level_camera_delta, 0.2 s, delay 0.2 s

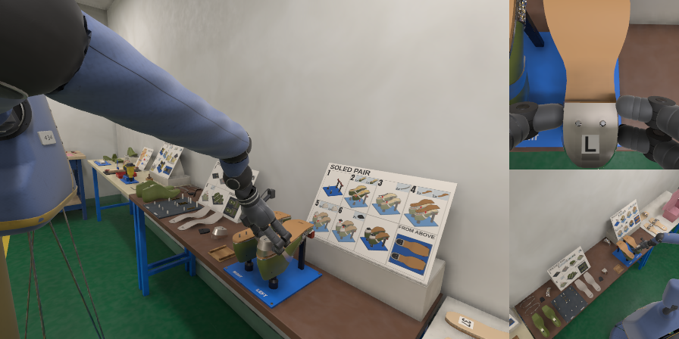R 64 370 713, 39 87 31, 62 0 -79, 45, tips 0 -38 163, 15 28 159, -15 32 160. Base. Camera 537, 1 19 98, 100 -3 0

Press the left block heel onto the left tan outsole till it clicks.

R500512500500500500485t500532481i500478490m500480493 B500500500
